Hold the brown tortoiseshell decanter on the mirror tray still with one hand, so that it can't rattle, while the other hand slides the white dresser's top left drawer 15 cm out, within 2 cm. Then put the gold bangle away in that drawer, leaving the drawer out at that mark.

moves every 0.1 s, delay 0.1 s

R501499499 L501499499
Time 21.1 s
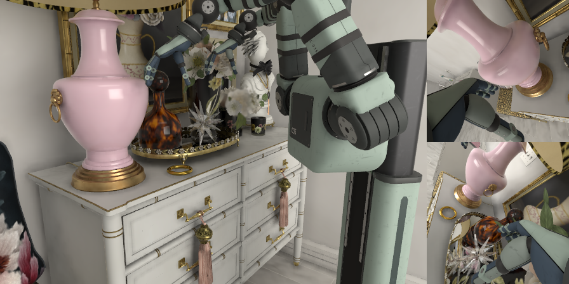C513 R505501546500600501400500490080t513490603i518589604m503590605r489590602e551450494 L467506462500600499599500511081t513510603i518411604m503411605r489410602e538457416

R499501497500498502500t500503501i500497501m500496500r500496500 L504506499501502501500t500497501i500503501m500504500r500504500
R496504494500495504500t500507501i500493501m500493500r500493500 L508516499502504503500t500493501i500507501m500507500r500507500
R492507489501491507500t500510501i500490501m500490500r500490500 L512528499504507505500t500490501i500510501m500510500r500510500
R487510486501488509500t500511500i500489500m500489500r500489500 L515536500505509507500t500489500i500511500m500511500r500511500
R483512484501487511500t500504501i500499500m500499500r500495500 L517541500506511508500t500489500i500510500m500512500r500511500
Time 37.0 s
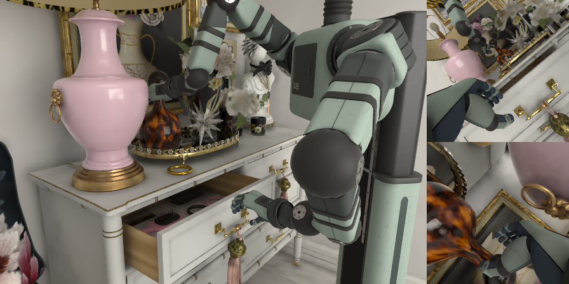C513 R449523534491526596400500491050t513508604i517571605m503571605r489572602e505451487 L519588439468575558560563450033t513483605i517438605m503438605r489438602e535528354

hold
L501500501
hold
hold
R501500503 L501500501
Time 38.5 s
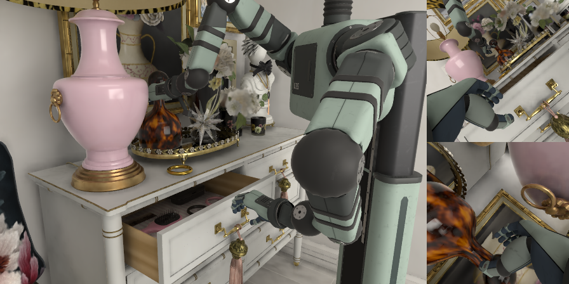C513 R449523535491526596400500491050t512507604i517573606m503567604r489570602e504451487 L519589440468575558560563450033t513483605i517438605m503438605r489438602e535528354

Rt500484499i496513499m502470467r502464466
Rt500487498i496511497m502480465r502473460
Ri498506498m501491477r502488466
Rr501498483
Rm500499496
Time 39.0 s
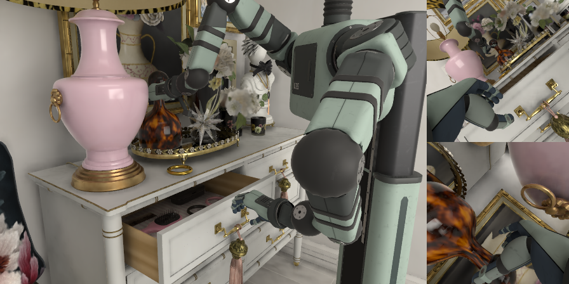C513 R449523535491526596400500491060t512490603i513589604m505537564r492534558e504451487 L519589440468575558560563450033t513483605i517438605m503438605r489438602e535528354

Rr500500498
hold
R501500501t500501500i500494501
R505503499498502501500t500504501i500491499
R511507497495505502500t500507501i500488495
R517512494491508503500t500509498i500489490
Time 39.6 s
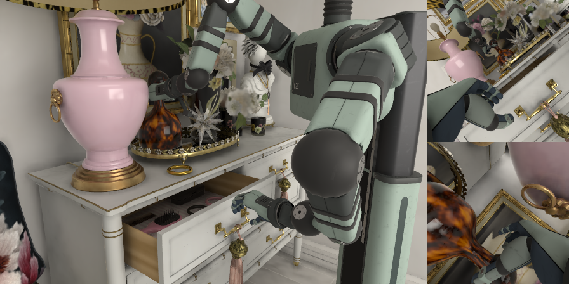C513 R450524534492528596400499492054t512492604i513581604m505536562r492534556e504452487 L519589440468575558560563450033t513483605i517438605m503438605r489438602e535528354

R521516492489510505500t500511493i500490488
R521519489488512505500t500511488i500491491
R520519486487512505500t500511488i501491496
R518519484487513505500t500510492i501490499
R516519484487513505500t501511496i501495500
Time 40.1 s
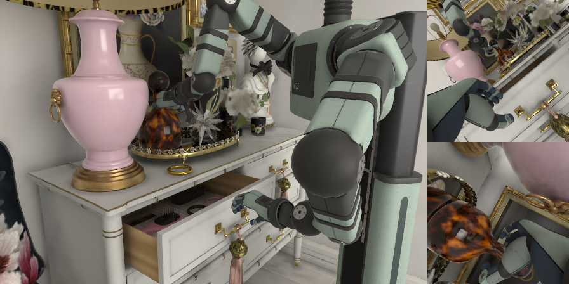C513 R462535527508549587402490515027t513510592i514564591m505536562r492534556e504454485 L519589439468575558560563451033t513483605i517438605m503438605r489438602e535528354

R514519483487512505500t501510499i500495500
R513519481487512505500t501504500i501497500
R512519480487513505500t500501500i500497500e501505492
R510518480487513505500e502505491
R510518479487512504500t500502500e499505497
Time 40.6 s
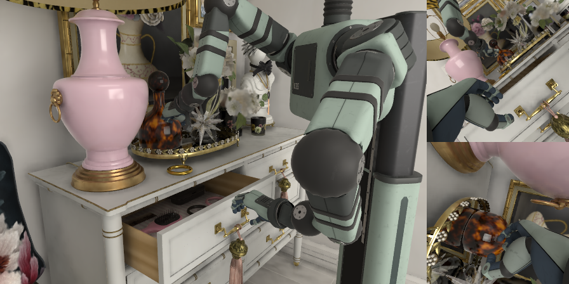C513 R468546516520569569409487540017t514517591i514558591m505536562r492534556e503456482 L519589440468575558560563451033t513483605i517438605m503438605r489438602e535528354

R510518478487512504500t500500499i500499500e495507502
R509519479487513505500t501504499i501495499m500500499r500500499
R509519479487513505500t500502500i500499500m500501500
R509519479487512505500t500503500i500498499
R510518479487512505500i499502500m500500501
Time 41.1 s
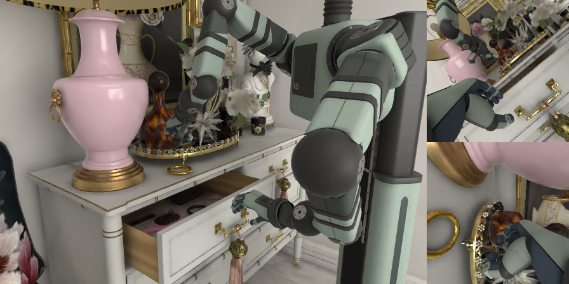C513 R472557503527585546421491561013t514520590i514556591m505537562r492534555e501460484 L519589439468575558560563451033t513483605i517438605m503438605r489438602e535528354

R510518479487512505500r500500501
R511518481488512504500
R509515485490509503500
R507510489492507503500t500499500
R504505494
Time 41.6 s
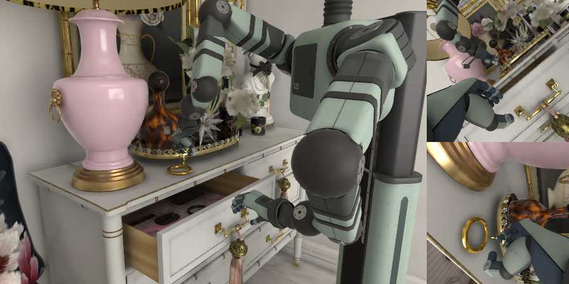C513 R477565493526594524434499576013t514522590i514557591m505536563r492534556e498463486 L519589439468575558560563451033t513483605i517438605m503438605r489438602e535528354

hold
hold
hold
R500510499
R500520496
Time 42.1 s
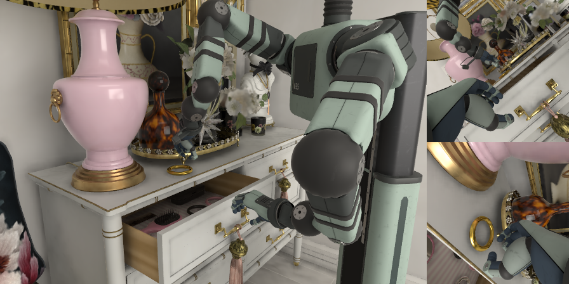C513 R477567492526594523435500576013t514521590i514557591m505536563r492534556e498465486 L519589439468575558560563451033t513483605i517438605m503438605r489438602e535528354

R499524495
R499522497
R500519499
R501514500
R502507501
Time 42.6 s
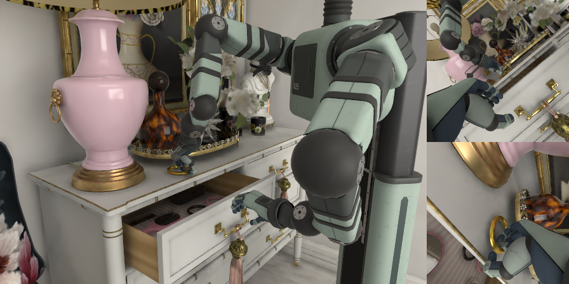C513 R476578490526594523435500576013t514521590i514557591m505536563r492534556e496475482 L519589439468575558560563450033t513483605i517438605m503438605r489438602e535528354

R501502501
Ri500501501
hold
Rt501501500i500499501
Rt501505500i501496501
hold
Ri500496500
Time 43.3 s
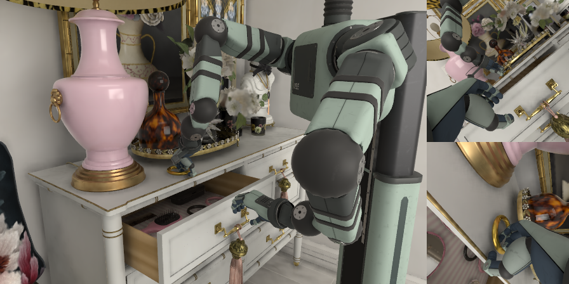C513 R476578491526594523435499576008t515525590i515555591m505536563r492534556e496475482 L519589440468575558560563450033t513483605i517438605m503438605r489438602e535528354

Rt500502500i500495500
Rt500502500
Ri501496500
Rt500502500i501496501
Rt500502500i501496501
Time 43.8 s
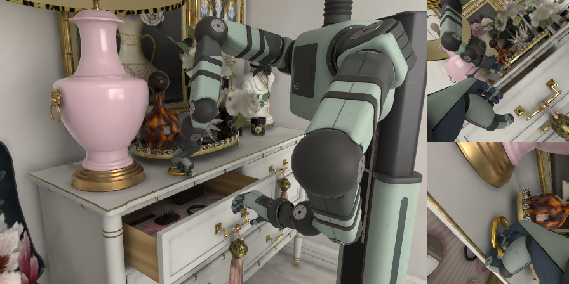C513 R476578491526594523435499576003t515527590i516550591m505536562r492534556e496475482 L519589439468575558560563451033t513483605i517438605m503438605r489438602e535528354

Rt500503500i500501500
Rt500504497i500495497m500500499r500500499
Rt501511494i502489494m500500497r500500497
R501499501t502515491i503484490
R501490501t502513493i502487493m500500497
R502482501499501500500t502514492i500487492m500500497r500500498
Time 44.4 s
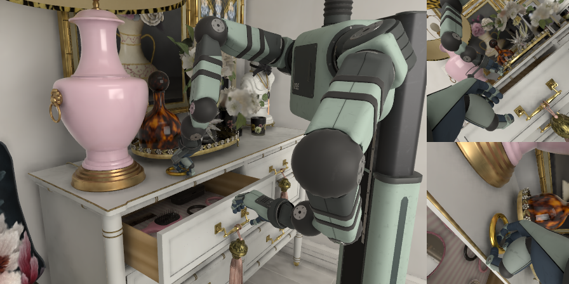C513 R476576490526594523435500576000t514529589i516548591m505536559r492534553e496474482 L519589439468575558560563451033t513483605i517438605m503438605r489438602e535528354

R508478500499506500500t502510495i501490494r500500498
R516481500499512500500t502505498i501494497m500500497r500500498
R523489499498516499500t502504498i501495497r500500498
R526497499498518499500m500500497r500500498
R527501499498519499500t501505498r500500498
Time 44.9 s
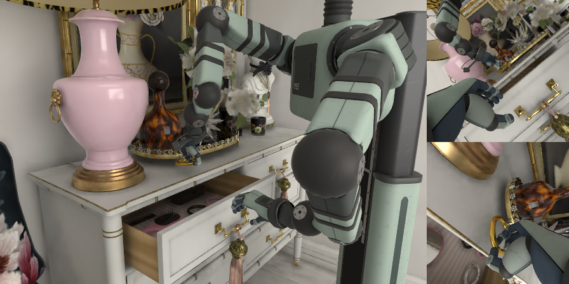C513 R486570489531594512456503590001t515528589i516548591m505536555r492534550e496468486 L519589439468575558560563451033t513483605i517438605m503438605r489438602e535528354

R528502499498520499500t501508498i501492497m500500498r500500498
R528501499498520499500e496501510
R529501499498520499500e497499510
R528501499498520499500t501507497m500501499r500501499e496500513
R527501499498519499500
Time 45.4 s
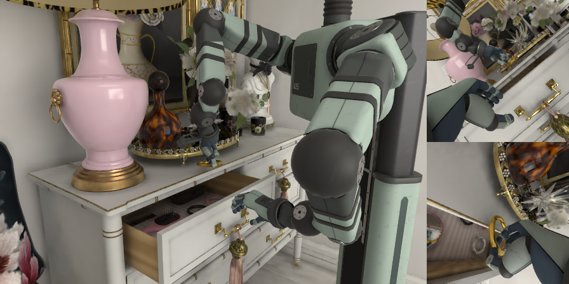C513 R499571488533594499487506599001t515529590i516548592m505537554r492534548e494468492 L519589439468575558560563451033t513483605i517438605m503438605r489438602e535528354

R524501499498516499500
R519500500498513499500
R511500500499508499500i501492495r500501499
R505500501
hold
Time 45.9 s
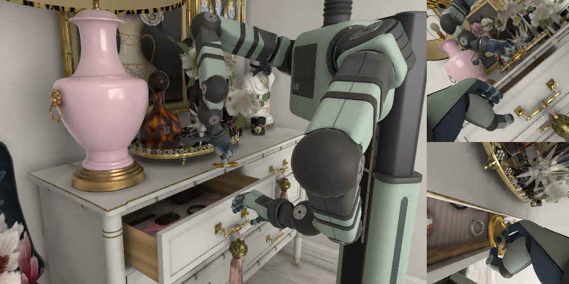C513 R507572487533594490507508599001t515529590i516548592m505537553r492536547e492470498 L519589439468575558560563451033t513483605i517438605m503438605r489438602e535528354

hold
R502511501
R502524502
R501534503
R499538504
R496539506t502508496i501491495
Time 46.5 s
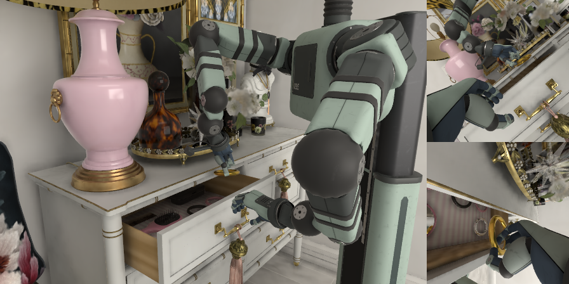C513 R507585487534594490506508599001t515529590i516548592m505537553r492536547e491480495 L519589439468575558560563450033t513483605i517438605m503438605r489438602e535528354

R493537507t502510495i501490493
R493536507t502512494i502488492
R495535506t502514493i502487491
R497536504t502515492i502485490
R499536502t503517491i504484489
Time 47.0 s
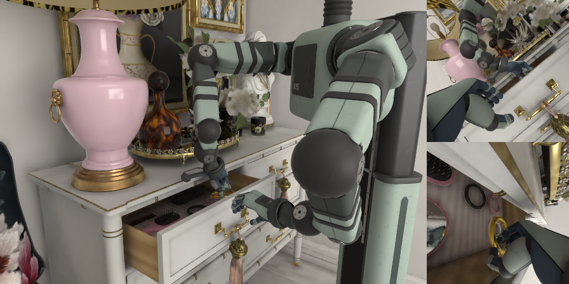C513 R504604490534594490506508599001t515529590i516548591m505537553r492536547e491497492 L519589440468575558560563450033t513483605i517438605m503438605r489438602e535528354

R499533503
R498529504
R496525504
R496521504t502512494i503487492m500501499
R498516503t501508497i502491495
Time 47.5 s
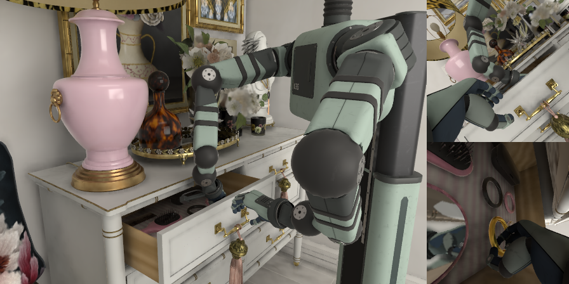C513 R502618491534594490506508599001t515529590i515548591m505537553r492536547e494510489 L519589439468575558560563450033t513483605i517438605m503438605r489438602e535528354

R500511502t501507497i502492495
R500506501
hold
hold
hold
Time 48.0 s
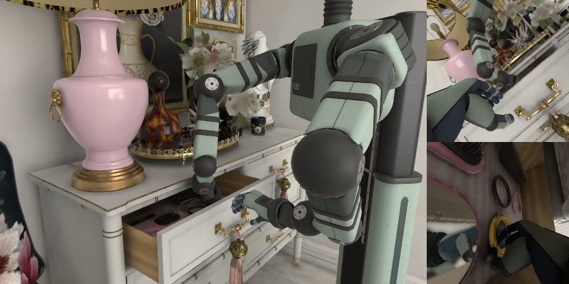C513 R502622492534594490506508599002t516528591i517548591m505538552r492536547e495513488 L519589439468575558560563451033t513483605i517438605m503438605r489438602e535528354

Rt500504498i500496498
Rt500501500i500499500
Rt500499500i500501500
hold
Rt500499499i500501499
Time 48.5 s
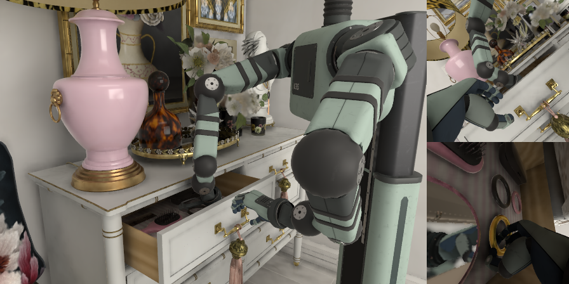C513 R502622492533594490506508599005t516526591i517549591m505538552r492536547e495513488 L519589439468575558560563451033t513483605i517438605m503438605r489438602e535528354

Ri500501500
Rt500495501i500505500m500500501
Rt499494500i499507500m500499504r500499504
Rt499496500i498506500m500498506
Rt499499499m500499505r500500505
R501495501m500500505r500499505
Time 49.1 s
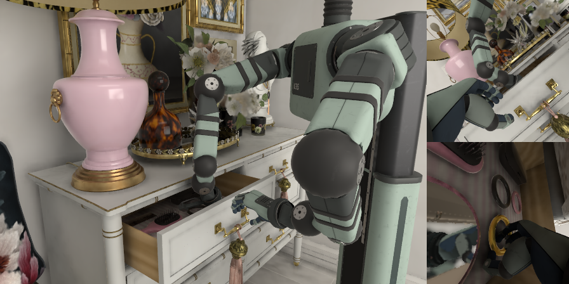C513 R502622492533594490506508599012t515521591i515556591m505537556r492535550e495513488 L519589439468575558560563451033t513483605i517438605m503438605r489438602e535528354

R502488500m500500505
R503479499r500499503
R505472497
R505465496
R505460497
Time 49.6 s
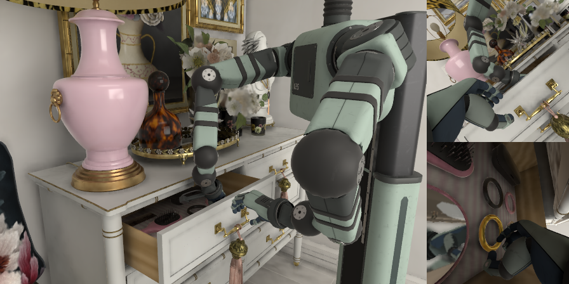C513 R503613491533594490506508599012t515522590i515556591m505537562r492534555e492502490 L519589439468575558560563451033t513483605i517438605m503438605r489438602e535528354

R504456498
R504453498
R506451497
R508450496
R508451495e503464510
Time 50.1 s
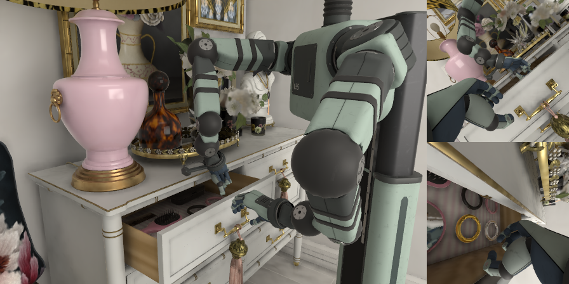C513 R506586489533594490506508599012t515522590i515556591m505537562r492534555e490481495 L519589439468575558560563451033t513483605i517438605m503438605r489438602e535528354

R507453495
R507459496
R506468498
R504480499
R502491500
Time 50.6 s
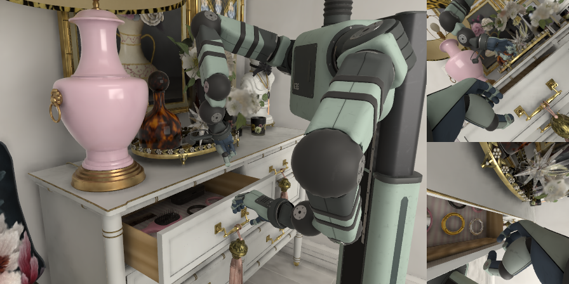C513 R509567486533594490506508599012t515522590i515556591m505537562r492534555e493466499 L519589439468575558560563451033t513483605i517438605m503438605r489438602e535528354

hold
hold
hold
hold
hold
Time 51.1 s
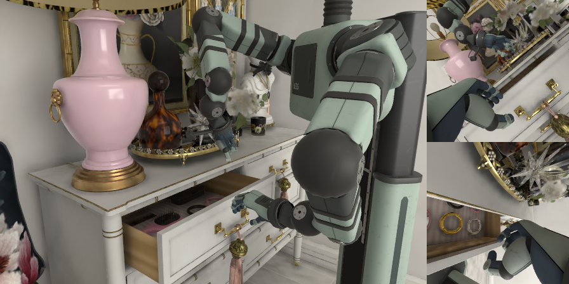C513 R509567486533594490506508599012t515522590i515556591m505537562r492534555e493466499 L519589439468575558560563450033t513483605i517438605m503438605r489438602e535528354

hold
hold
hold
hold
hold
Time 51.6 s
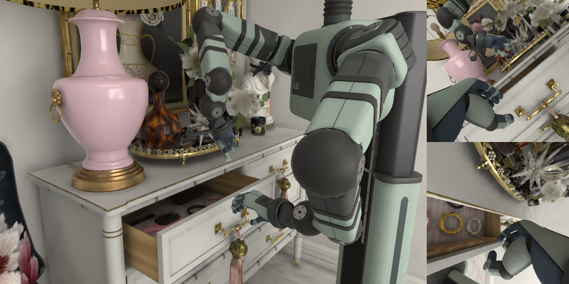C513 R509567486533594490506508599012t515522590i515556591m505537562r492534555e493466499 L519589439468575558560563451033t513483605i517438605m503438605r489438602e535528354

done
